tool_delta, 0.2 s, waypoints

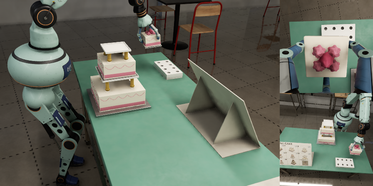R 76 555 1700, 36 92 12, -19 20 -96, 108, tips 0 -63 147, 53 32 147, -52 30 148. Base. Camera 779, 1 50 87, 100 -1 0

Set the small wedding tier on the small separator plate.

R503537457499499499485t500528498i465473494m534482495
